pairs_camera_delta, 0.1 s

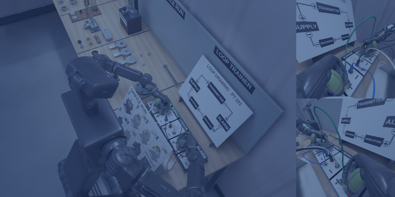R 169 226 1348, -54 11 83, 56 -69 45, 2, tips 20 35 107, 19 58 108, 6 46 62, -10 43 56, -22 42 50. L 88 88 1425, -1 98 22, -100 -2 4, 0, tips 19 -39 102, 20 -52 104, 7 -44 64, -10 -41 57, -22 -41 52. Base. Camera 1294, -1 -57 -82

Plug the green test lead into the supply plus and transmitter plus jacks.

R: position x=-3 y=+5 z=+4 rotation rx=-0.4 ry=-0.6 rz=+0.1 grip=-2 thumb thumb_x=-1 thumb_y=+11 thumb_z=-8 index index_x=+1 index_y=-9 index_z=-8 middle middle_x=+0 middle_y=-2 middle_z=+5 ring ring_x=+0 ring_y=-1 ring_z=+2 little little_x=+0 little_y=-1 little_z=+2 | L: position x=-2 y=+6 z=+9 rotation rx=+0.0 ry=-0.6 rz=+0.5 thumb thumb_x=+0 thumb_y=-6 thumb_z=-2 index index_x=+1 index_y=+4 index_z=-2 middle middle_x=+0 middle_y=+1 middle_z=+5 ring ring_x=+0 ring_y=+1 ring_z=+2 little little_x=+1 little_y=+1 little_z=+2
